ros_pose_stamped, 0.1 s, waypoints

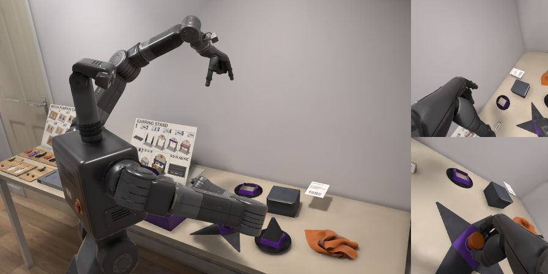R 434 -68 33, 0 0 -100, 99 -16 0, 32, tips 15 24 124, 21 73 126, 4 70 125, -12 66 122, -28 68 109. L 514 21 580, 0 0 -100, -100 0 0, 72, tips 15 12 123, 16 -106 124, 6 -44 75, -10 -40 67, -21 -39 59. Base. Camera -288 -956 867, 55 75 -38, 79 -61 -7
right_pose: {position: {x: 0.4344, y: -0.0678, z: 0.0332}, orientation: {x: 0.762, y: 0.648, z: 0.000, w: 0.001}}
right_gripper: {position: 0.0321}
right_thumb: {thumb_x: 0.0154, thumb_y: 0.0241, thumb_z: 0.1242}
right_index: {index_x: 0.0212, index_y: 0.0728, index_z: 0.1256}
right_middle: {middle_x: 0.0038, middle_y: 0.0696, middle_z: 0.1248}
right_ring: {ring_x: -0.0123, ring_y: 0.0656, ring_z: 0.1217}
right_little: {little_x: -0.0280, little_y: 0.0678, little_z: 0.1091}
left_pose: {position: {x: 0.5136, y: 0.0206, z: 0.5798}, orientation: {x: 0.707, y: -0.707, z: 0.000, w: 0.000}}
left_gripper: {position: 0.0720}
left_thumb: {thumb_x: 0.0151, thumb_y: 0.0123, thumb_z: 0.1230}
left_index: {index_x: 0.0155, index_y: -0.1055, index_z: 0.1238}
left_middle: {middle_x: 0.0062, middle_y: -0.0439, middle_z: 0.0747}
left_ring: {ring_x: -0.0102, ring_y: -0.0404, ring_z: 0.0666}
left_little: {little_x: -0.0210, little_y: -0.0388, little_z: 0.0594}
base: {forward: 0.0000, left: 0.0000, turn_left: 0.000}

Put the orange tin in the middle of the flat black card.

right_pose: {position: {x: 0.4336, y: -0.0689, z: 0.0238}, orientation: {x: 0.764, y: 0.645, z: 0.001, w: -0.005}}
right_gripper: {position: 0.0173}
right_thumb: {thumb_x: 0.0160, thumb_y: 0.0334, thumb_z: 0.1224}
right_index: {index_x: 0.0205, index_y: 0.0638, index_z: 0.1239}
right_middle: {middle_x: 0.0039, middle_y: 0.0691, middle_z: 0.1245}
right_ring: {ring_x: -0.0123, ring_y: 0.0655, ring_z: 0.1217}
right_little: {little_x: -0.0278, little_y: 0.0685, little_z: 0.1090}
left_pose: {position: {x: 0.5136, y: 0.0211, z: 0.5798}, orientation: {x: 0.707, y: -0.707, z: -0.001, w: 0.000}}
left_thumb: {thumb_x: 0.0151, thumb_y: 0.0120, thumb_z: 0.1231}
left_index: {index_x: 0.0157, index_y: -0.1057, index_z: 0.1242}
left_middle: {middle_x: 0.0062, middle_y: -0.0439, middle_z: 0.0746}
left_ring: {ring_x: -0.0102, ring_y: -0.0405, ring_z: 0.0660}
left_little: {little_x: -0.0216, little_y: -0.0385, little_z: 0.0600}
base: {forward: 0.0000, left: -0.0001, turn_left: 0.000}
